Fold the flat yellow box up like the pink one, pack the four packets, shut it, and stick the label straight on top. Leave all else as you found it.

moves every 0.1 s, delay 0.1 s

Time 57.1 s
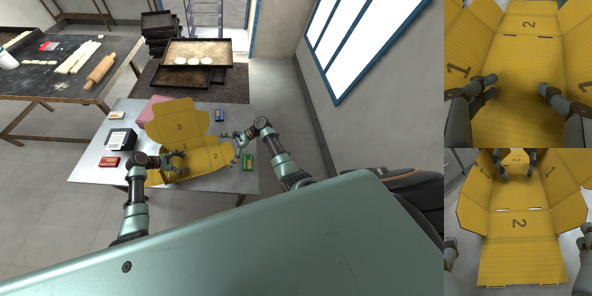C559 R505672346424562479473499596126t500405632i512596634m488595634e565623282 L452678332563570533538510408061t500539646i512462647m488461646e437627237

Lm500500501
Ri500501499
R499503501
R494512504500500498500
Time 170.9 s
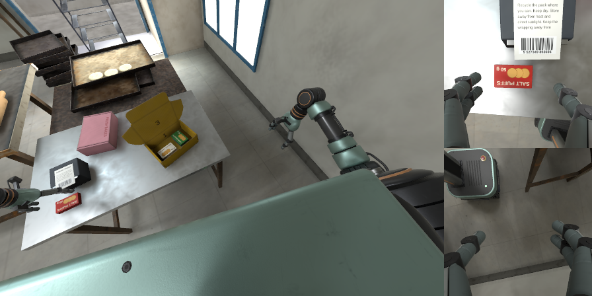C560 R571651353479597493472500596100t500441646i512558647m488558647e607605282 L324659281489598519587500550109t500563646i512437647m488437647e373584204

L500499499500500501500
hold
L501502499
L501513499
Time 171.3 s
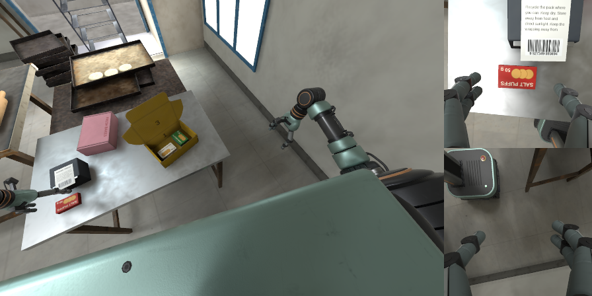C560 R571651353479597493472500596100t500441646i512558647m488558647e606605282 L323658280488597519586500551109t500564646i512437647m488437647e372584204

L500526499
L500534500500501500500
L500536500
L501533500
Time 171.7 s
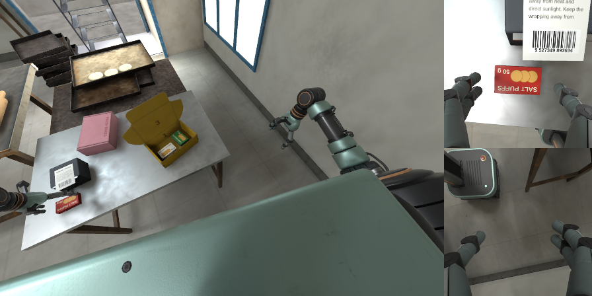C560 R571651353479597493472500596100t500441646i512558647m488558647e606605282 L323668280489597519586500550109t500564646i512437647m488437647e376591207

L501524499
L501513499
hold
hold
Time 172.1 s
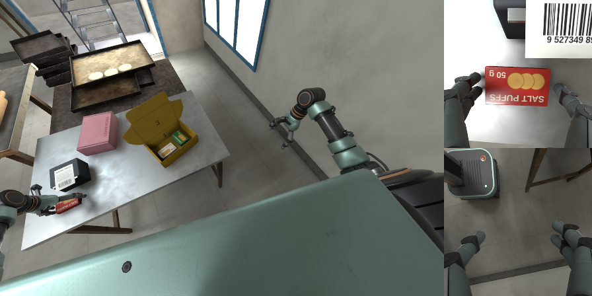C560 R571651353479597493472500596100t500441646i512558647m488558647e607605282 L323679280489597519587500550109t500564646i512437647m488437647e380598212

Lt500497500i500502500m500503500
Li500503500m500504500
L500499499t500499500i500499500m500499500
Lt500496500i500501500m500501500
Lt500499500i500502500
Lt500498500i500502500m500503500
Lt500494501i500505501m500506501
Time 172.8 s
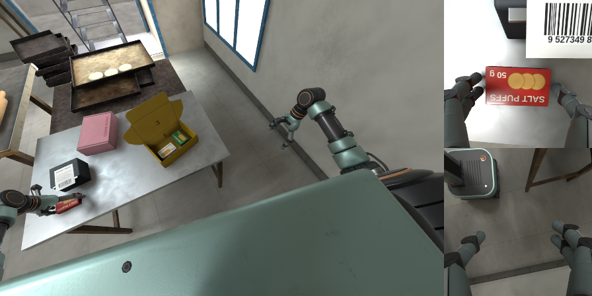C560 R571651353479597493472500596100t500441646i512558647m488558647e606605282 L323679280489597519587500550103t500560646i512440647m488440647e380598212

Lt500489501i500508501m500509501
Lt500493501i500506501m500506501
Lt500494500i500505500m500506500
Lt500495500i500505500m500506500
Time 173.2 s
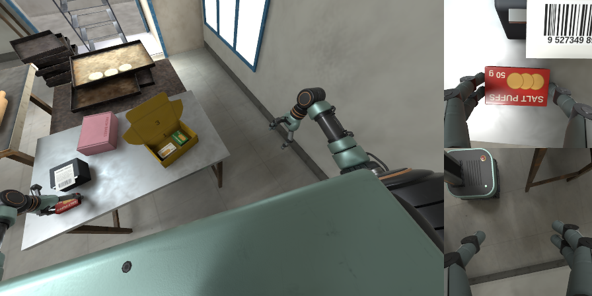C560 R571651353479597493472500596100t500441646i512558647m488558647e606605282 L323679280488597519587500550090t500552647i512445648m488445648e380598212

hold
Lt500492500i500507500m500508500
Lt500491500i500508500m500508500
Lm500509500
Lt500490499i500508500
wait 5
L501500500
hold
hold
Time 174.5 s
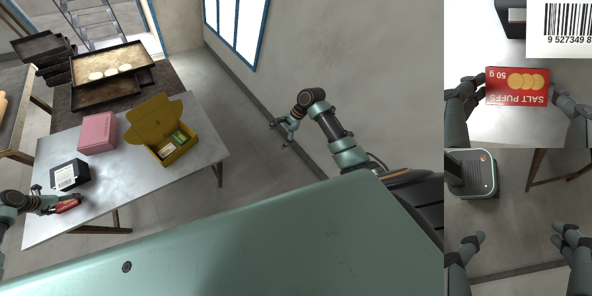C560 R571651353479597493472500596100t500441646i512558647m488558647e606605282 L323679280488597519587501550086t500551646i512447647m488447647e380599212

R501499500 L501483500
R501499501 L501466500
L501449499
L507444501501502500500
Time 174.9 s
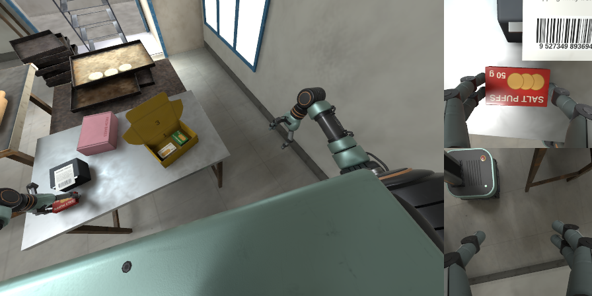C560 R571651353479597493472501596100t500441646i512558647m488558647e607605282 L323673281488597519587500550086t500551646i512447647m488447647e378595209

L526454511500509500500
L547472522500515500500
L560484530500519499500
R501500500 L563489531500521499500
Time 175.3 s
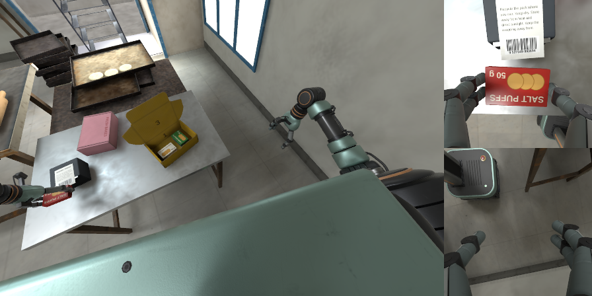C560 R571650354479597493472500596100t500441646i512558647m488558647e606605282 L330656284490597520590501543086t500551646i512447647m488447647e372583203

L564490532500521500500
L564491533500521500500
L562492533500521500500
L563493534500522499500
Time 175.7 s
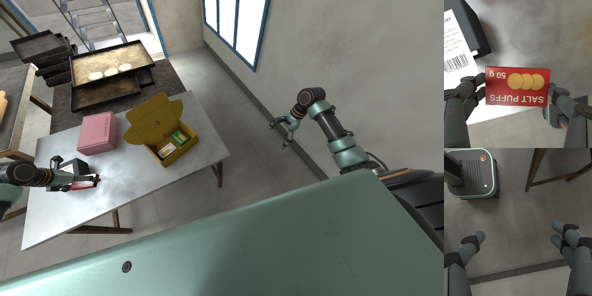C560 R571651354479597493472500596100t500441646i512558647m488558647e606605282 L359652299496597522599501512086t500551646i512447647m488447647e379596208

L562494534500521499500
L562494536500521500500
L561496536500521500500
L562497538500522499500
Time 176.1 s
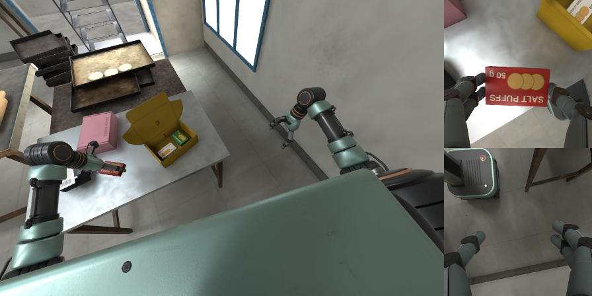C560 R571651353479597493472500596100t500441646i512558647m488558647e606605282 L384649313503597522598501482086t500551646i512447647m488447647e397615225

L559500540500522499500
L557503543500522500500
L550511546500521500500
L544517549501521500500
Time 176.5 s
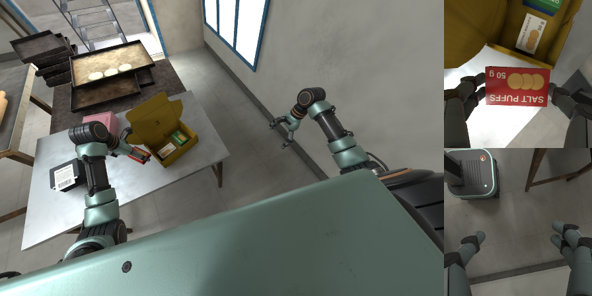C560 R571651353479597493472500596100t500441646i512558647m488558647e606605282 L408650330510598519588500453086t500551646i512447647m488447647e422621246

L534519545501518500500
L525517537501514500500
L512510520501508500500
L503503506
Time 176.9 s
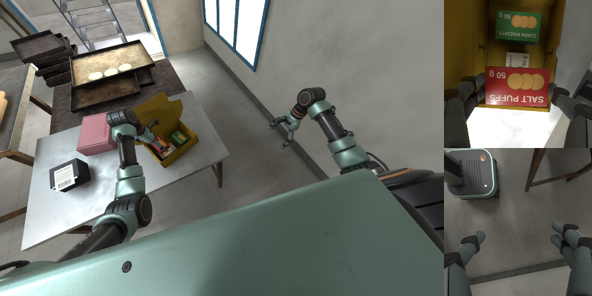C560 R571651353478597493472501596100t500441646i512558647m488558647e606605281 L424657348515598516573500432086t500551646i512447647m488447647e435616263

hold
hold
hold
hold
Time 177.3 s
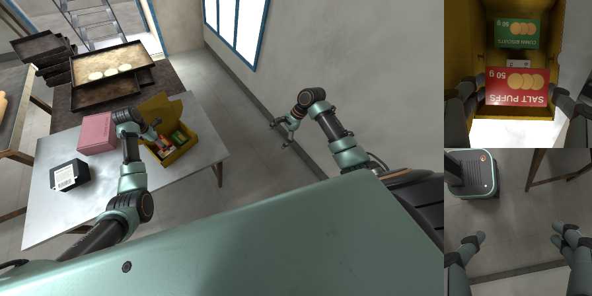C560 R571651353478597493472500596100t500441646i512558647m488558647e606605281 L425658350515597516571500430086t500551646i512447647m488447647e436615264

R499499499 L498500499
R498498499
L498499499
hold
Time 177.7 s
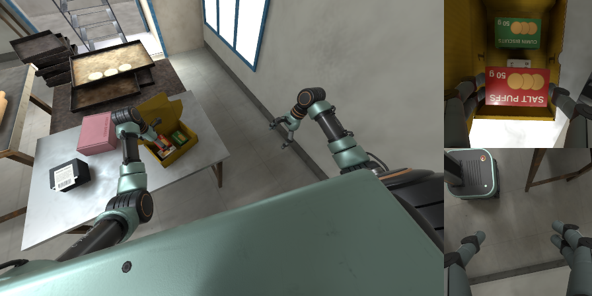C560 R570651353478597493472501596100t500441646i512558647m488558647e606605281 L424658350515597516571500430086t500551646i512447647m488447647e435615264

hold
hold
L499511499500499500500
L499523499
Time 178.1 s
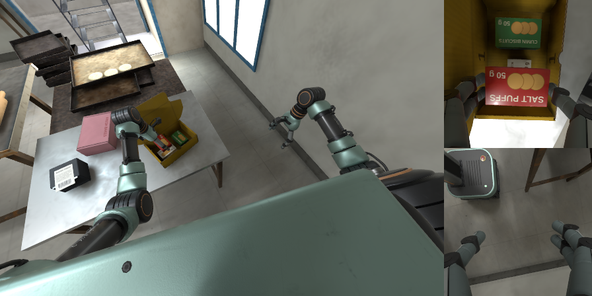C560 R570651353479597493472500596100t500441646i512558647m488558647e606605282 L424658350515597516571500430086t500551646i512447647m488447647e435615264

L499530498
L499528499
L500522499
L500515499t500493500i500506500m500507500
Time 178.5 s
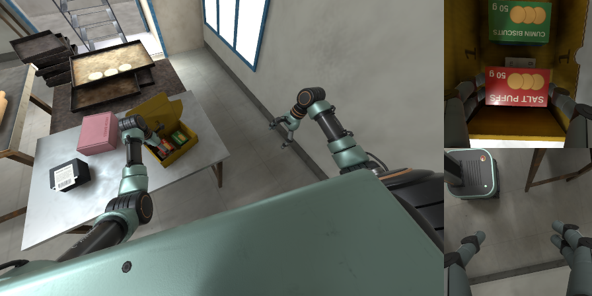C560 R570651353478597493472500596100t500441646i512558647m488558647e606605282 L424670350515597516572500430086t500551646i512447647m488447647e435616263

L500508499t500498500i500502500m500502500
Lt500501500i500499500m500499500
Lt500502500i500498500m500498500
Lt500503500i500497500m500497500
L499500499t500504500i500496500m500496500
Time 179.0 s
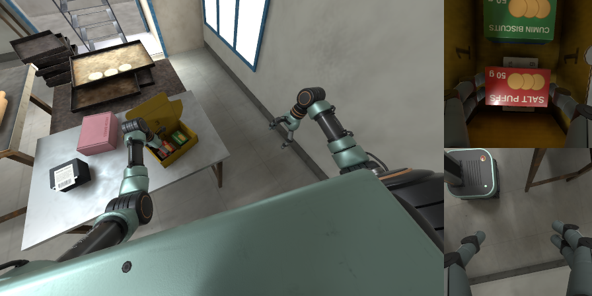C560 R570651353478597493472500596100t500441646i512558647m488558647e606605282 L424673350515597516572500430090t500553646i512446647m488446647e435616263

hold
Lt500504500i500499500
hold
Li500499500
Lt500501500
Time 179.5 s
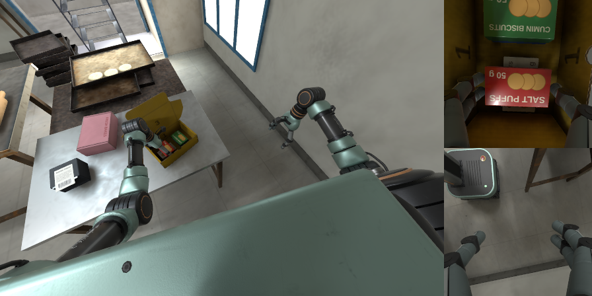C560 R570651353478597493472500596100t500441646i512558647m488558647e606605282 L424673350515597516572500431099t500558646i512443647m488442647e435616263

Lt500501500
Li500500499
hold
hold
Li500499500
hold
L500499498
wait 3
R487496501499500504500t500501500 L500484499
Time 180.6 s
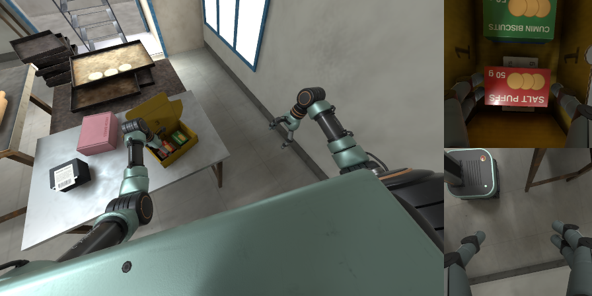C560 R570651353478597493472500596100t500441646i512558647m488558647e606605282 L424673350515597516572500431101t500559646i512441647m488442647e435616263

R475493503498500508500t500504500i500498500m500497500 L500469498t500499500i500501500
R468490505497500511500t500503500 L502460496501501499500t500495500i500504500m500503500
R468490505496500511500t500503500i500493500m500496500 L505463492501502498500t500497500
R467490505496500512500t500502500i500496500m500496500 L507474490501503497500t500497500
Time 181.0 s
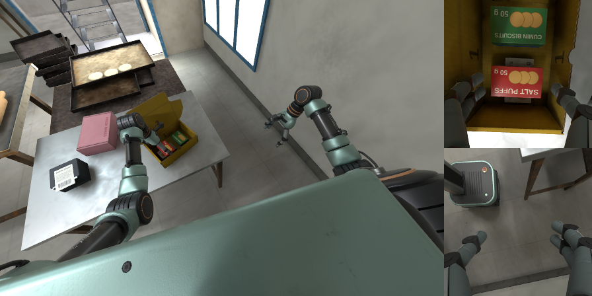C560 R562649355470595491472500596096t500444646i512557647m488556647e601607284 L424664349516597517572501430098t500558646i512442647m488443647e435616263

R468490505497500511500t500506500i500493500m500492500 L507489490501504496500t500499500i500503500m500503500
R468490505497501511500t500508500i500496500m500496500 L507496490502504496500m500502500
R467490505497501511500t500509500i500493500m500496500 L508496488503505496500t500495501i500505501m500505501
R468491505497500511500i500496500m500495500 L511497486503505495500t500496500i500504500m500504500
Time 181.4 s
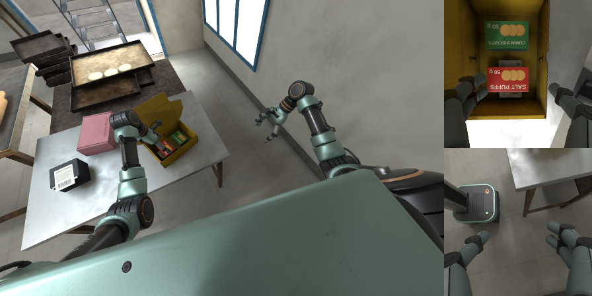C560 R549645357455588486472501596083t500449646i512550647m488550647e593610289 L428657346521596518568499427092t500556646i512446646m488446647e436618260

R467490505497500512500t500506500i500493500m500491500 L512496485503506494500i500505500m500504500
R468491505497500511500t500505500i500496500m500495500 L512497484503506494500t500498500i500504500m500504500
R467491505497500511500t500506500i500493500m500495500 L512497484503506494500t500494500i500505500m500504500
R467490505497500511500t500505500i500496500m500495500 L513498484503506494500t500497500i500505500m500504500
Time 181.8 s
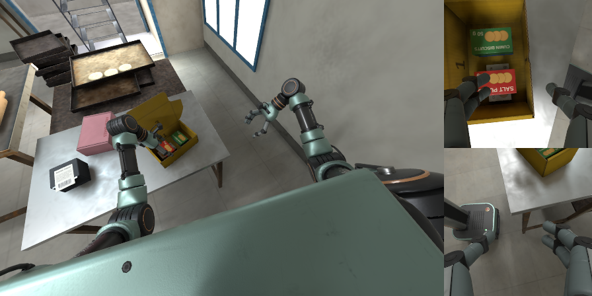C560 R535641360441579482472501596069t500457646i512544647m488543647e585612294 L433656340529593520562498422083t500551646i512451647m488451647e436621254

R468490505497501511500t500504500i500495500m500495500 L513499484503506494500t500494500i500505500m500504500
R468491505497501511500t500505500i500495500m500495500 L512501484503506494500t500498500i500505500m500505500
R468491505496500512500t500505500i500495500m500495500 L512502484504506494500t500494500i500505500
R468491505497500512500t500505500i500495500m500495500 L513502484504506495500t500493500i500505500m500505500
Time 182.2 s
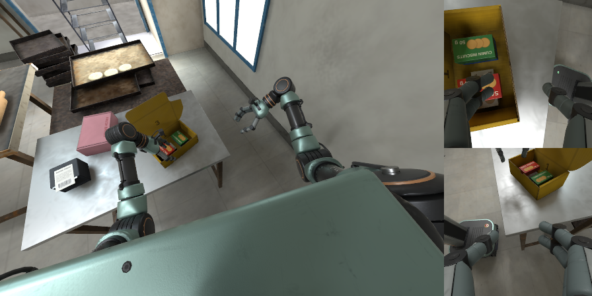C560 R522638362430568479473501596058t500463646i512538647m488538647e576612297 L438655334539590521555496417072t500546646i512457647m488456647e437624248

R468491505497501511500t500506500i500495500m500495500 L513503485503506495500i500505500m500505500
R467491505497501511500t500506500i500494500m500495500 L513504485503507494500t500496500i500505500m500505500
R468491505497500511500t500506500i500494500m500495500 L512505485503506494500t500495500i500505500m500505500
R468491505497500511500t500505500i500494500m500495500 L513507484503506494500t500495500i500505500m500505500
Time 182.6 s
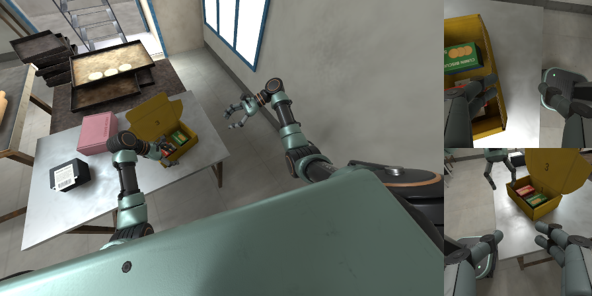C560 R508634365420555476473502596045t500470646i512532647m488533647e568612301 L444657329547585522547497412060t500539646i512463647m488461647e438626241

R471492505497500510500i500494500m500495500 L513507484504506494500t500495500i500505500m500505500
R481494502498500507500m500494500 L513508484504506494500t500495500i500505500m500505500
Rt500504499i500497499m500497499 L513509484503506494500t500494500i500505500m500505500
Rt500500499m500497500 L513509484503506495500t500494500i500505500m500506500
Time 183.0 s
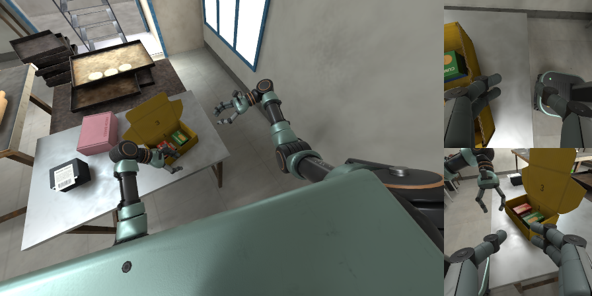C560 R497631367413542474472502596034t500475646i512526647m488527647e561610304 L450660322556580522539498408049t500533646i512468647m488467647e439628234

L513510485503506495500t500494500i500505500m500506500
Rm500499500 L513511485504506494500t500494500i500505500m500506500
L512510486503506494500i500505500m500506500
L508506490502504496500t500496499i500503499m500503499
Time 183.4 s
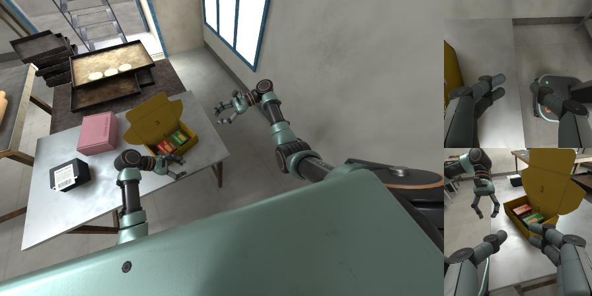C560 R497631367413542474472502596032t500475645i512524646m488524647e561610304 L455664317563575520531499405035t500526646i512474647m488474647e439629228

Lt500493498i500505499m500505499
R500499499 Lt500499500i500501500m500502500
L500499499
Lt500503501
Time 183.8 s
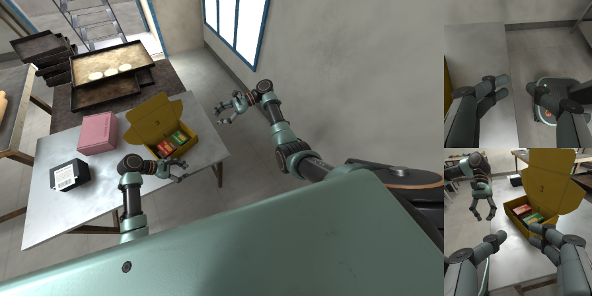C560 R497631367413542474472502596032t500475645i512524646m488524646e561610304 L457666314567572519528500404025t500520645i512478646m488478646e440629226

R500494499e499495501 L500494499e500495501
R500486499e499486501 L500486499t500501500e500487501
R500477499e500479501 L500478499e500480501
R500472498e500477501 L500473499e499477502
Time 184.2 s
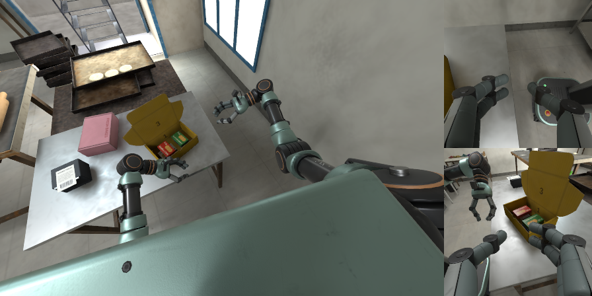C560 R497630367413542474472502596032t500475645i512524646m488524646e561611304 L457665314567572519528500404028t500523646i512478646m488478647e440630226

R500472498e500477501 L500473499e499478502
R500475499e500477501 L500475499e499478502
R500478499e499478501 L500478499e500478501
R500483499e499479500 L500482499e500479501
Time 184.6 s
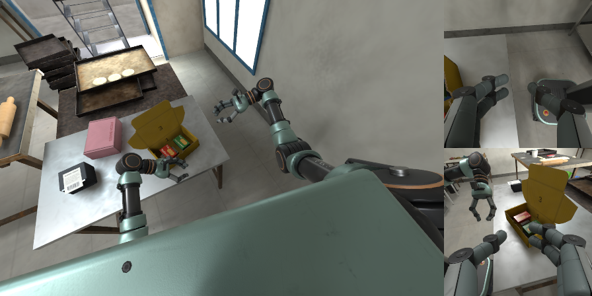C560 R497629367413542474472502596032t500475645i512524646m488524646e561610304 L457664314567572519528500404028t500523646i512478646m488478647e440629227

R500489499e499483500 L500489499e500483501
hold
hold
hold
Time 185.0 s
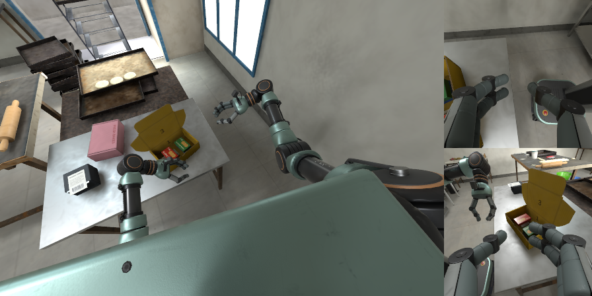C560 R497631367413542474472502596032t500475645i512524646m488524646e561610304 L457666314567572519528500404028t500523646i512478646m488478647e440629226

hold
hold
B503498505
B508492516
R500499499 B516483531
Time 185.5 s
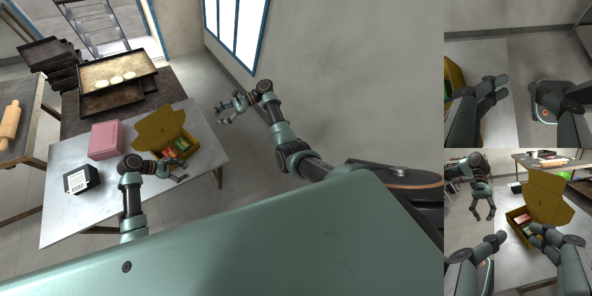C560 R497631367413542474472502596032t500475645i512524646m488524646e561610304 L457666314567572519528500404028t500523646i512478646m488478647e440629226

B524475546
B531468558
B536463569
B539460575
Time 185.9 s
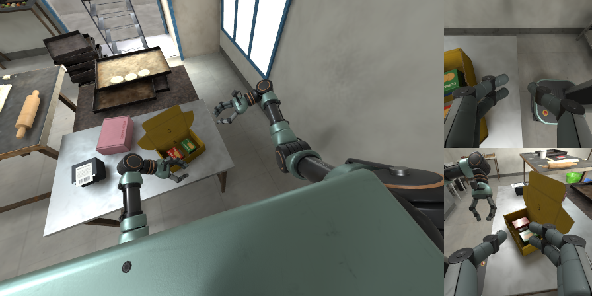C559 R497630368413542474472502596032t500475645i512524646m488524646e561610305 L457666315567572519528500404028t500523646i512478646m488478647e440629228

B541460579
B541461576
B539462574
B534466565
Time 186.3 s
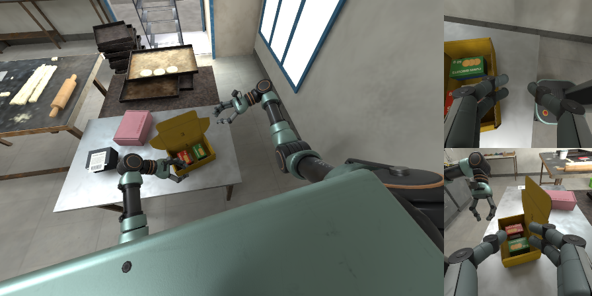C560 R497631367413542474472502596032t500475645i512524646m488524646e560610304 L457666314567572519528500404028t500523646i512478646m488478647e439629227

B529471556
B522477543
B515484530
B507492516
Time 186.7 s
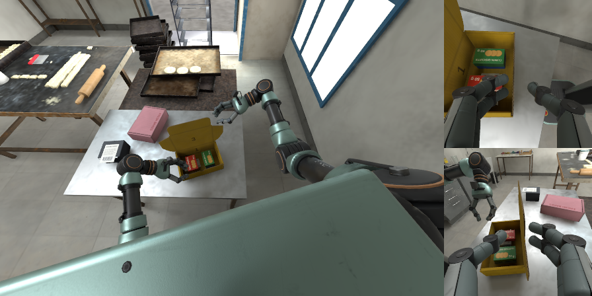C560 R497631366413542474472502596032t500475645i512524646m488524646e560610302 L457666313567572519528500404028t500523646i512478646m488478647e439629225

hold
hold
hold
hold
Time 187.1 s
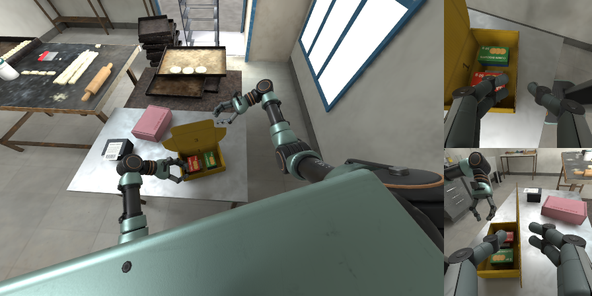C560 R497631367413542474472502596032t500475645i512524646m488524646e561610303 L457666314567572519528500404028t500523646i512478646m488478647e440629226

hold
hold
hold
hold
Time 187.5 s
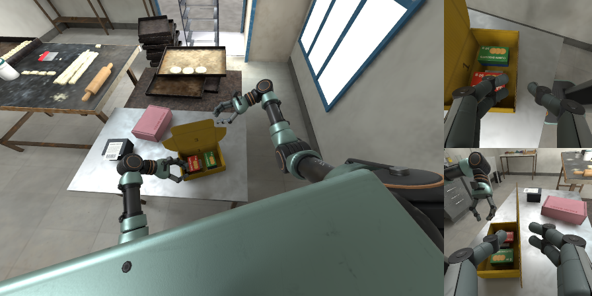C560 R497631367413542474472502596032t500475645i512524646m488524646e561610303 L457666314567572519528500404028t500523646i512478646m488478647e440629226

hold
hold
R501499499 L500506499
R502499499501501500500 L500514499
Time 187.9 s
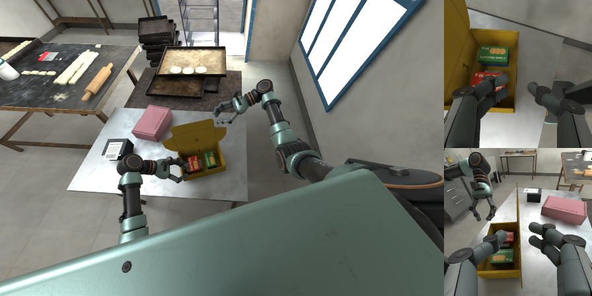C560 R497631367413542474472502596032t500475645i512524646m488524646e561610304 L457666314567572519528500404028t500523646i512478646m488478647e440629226

L500518499
R501499498 L500516498
L500510498
hold
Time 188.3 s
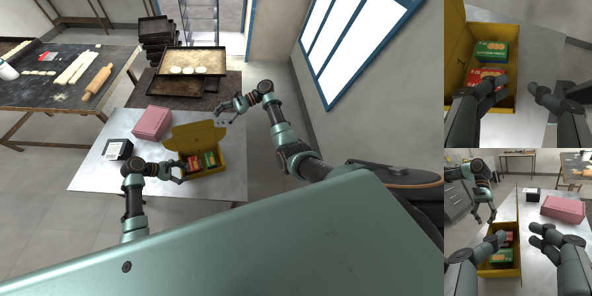C560 R497631367413542475473501596032t500475645i512524646m488524646e562611303 L457671314567572519528500404028t500523646i512478646m488478647e440629226

hold
hold
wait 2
R501498498 L501499499
hold
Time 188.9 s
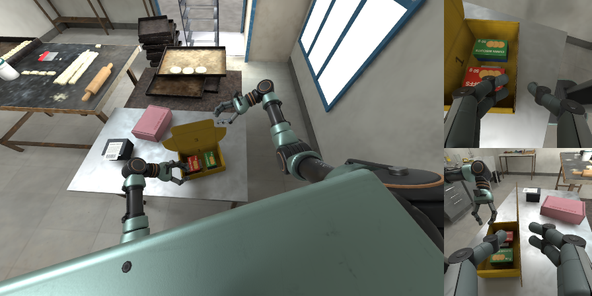C560 R497631367413542475473501596032t500475645i512524646m488524646e562611303 L457673314567572519528500404028t500523646i512478646m488478647e440629226

L501499499
hold
hold
R487506495499500500500t500502500i500498500m500499500 L506511501500501500500
R475512491499501499500t500503499m500497499 L511523503t500499500m500501500
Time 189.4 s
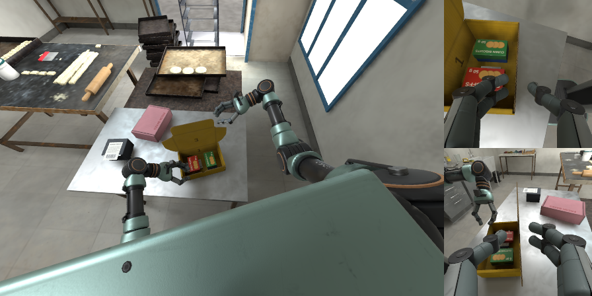C560 R498630367413542475473501596032t500475645i512524646m488524646e562611303 L457673314567572519528500404028t500523646i512478646m488478647e440629226

R471513490t500502500m500497500 L513528503t500496499i500503499m500503499
R478509493t500504500i500496500m500496500 L510523502501501500500t500497500i500503500m500503500
R487505495t500503501m500496501 L508516501t500496498i500503499m500503499
Rt500507500i500496500m500496500 L505509501t500490497i500507498m500507498
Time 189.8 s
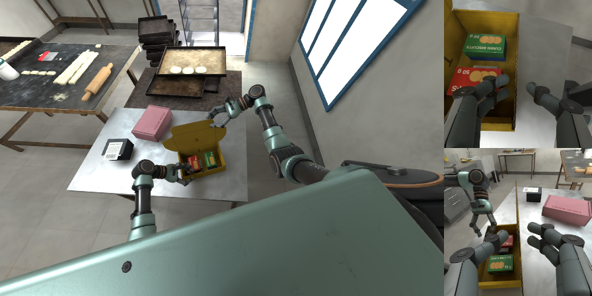C560 R488635364413543475474502596026t500478645i512522646m488521646e556613300 L462683315567572518526500403023t500521645i512480646m488480646e444629229

Rt500504500i500496500m500495500 Lt500499500i500501500m500501500
Rt500504500i500496500m500495500 L501500500t500496499i500504499m500504499
R500499499t500503500i500496500m500496500 L500499500t500502502i500500501m500500501
Rt500501500i500499500m500499500 Lt500497500i500502500m500502500
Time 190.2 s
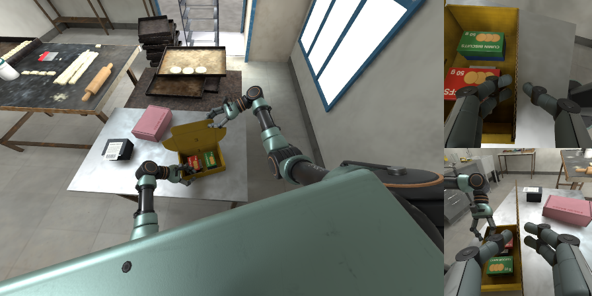C560 R487636364413543475474502596016t500483645i512517646m488516647e555613300 L463685316567572518526500403015t500516644i512483645m488484645e445628229

Rt500506498i500495499m500495498 Lt500490496i500507498m500508498
Rt500501500i500498500m500499500 Lt500499500i500500501m500500501
Rt500504499i500497499m500497499 Lt500505502m500497501
Rt500500501i500499501m500499501 Lt500505503i500499502m500498502
